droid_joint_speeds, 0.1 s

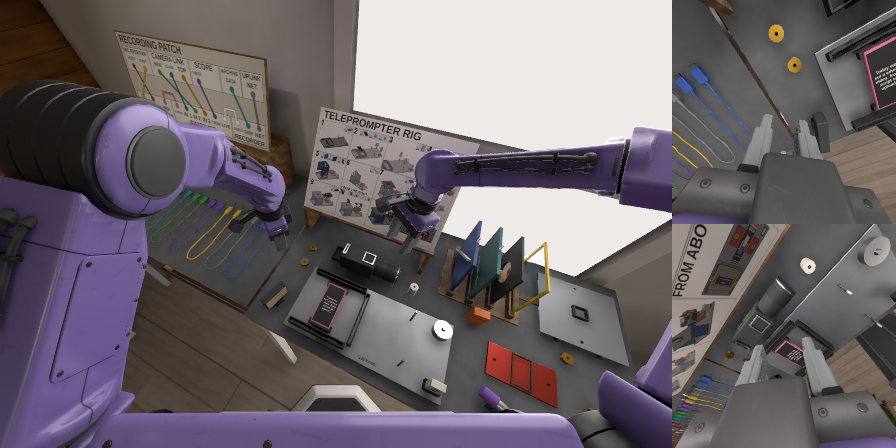R joints 133 34 37 107 -31 -65 126, 472 -157 1027, -6 15 -99, -91 -41 0, 44. L joints 134 -12 5 95 19 -44 -47, 520 159 957, -1 1 -100, -91 -43 0, 29. Torso joints 821. Base. Head 0 52. Camera 126 0 1530, 62 0 -78, 0 -100 0

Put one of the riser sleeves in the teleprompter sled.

[0.37, 0.41, -0.24, -0.28, 0.40, -0.48, 0.29, 0.53, -0.01, 0.00, 0.00, -0.01, 0.00, 0.01, 0.00, 0.69, 0.004, 0.000, 0.000, 0.00, 0.00, 0.00]
